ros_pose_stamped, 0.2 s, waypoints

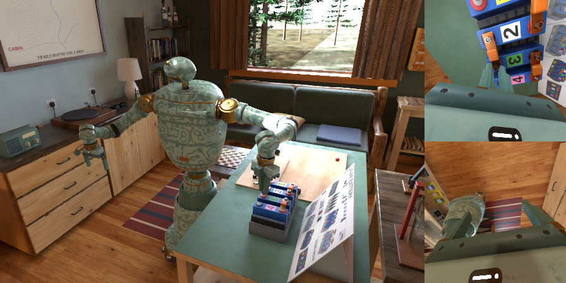R 376 -430 48, -9 -1 -100, 0 -100 1, 110. L 451 502 154, 0 0 -100, 54 84 0, 16. Base. Camera 1414 668 802, -85 -34 -41, -36 93 -2
right_pose: {position: {x: 0.3760, y: -0.4300, z: 0.0484}, orientation: {x: 0.999, y: 0.001, z: -0.046, w: 0.003}}
right_gripper: {position: 0.1100}
left_pose: {position: {x: 0.4511, y: 0.5017, z: 0.1544}, orientation: {x: -0.284, y: -0.959, z: 0.002, w: 0.001}}
left_gripper: {position: 0.0161}
base: {forward: 0.0000, left: 0.0000, turn_left: 0.000}

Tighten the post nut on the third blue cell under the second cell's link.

right_pose: {position: {x: 0.3759, y: -0.4304, z: 0.0476}, orientation: {x: 0.999, y: 0.000, z: -0.050, w: 0.002}}
left_pose: {position: {x: 0.4511, y: 0.5017, z: 0.1524}, orientation: {x: 0.099, y: -0.995, z: 0.003, w: 0.000}}
base: {forward: -0.0003, left: 0.0001, turn_left: 0.000}
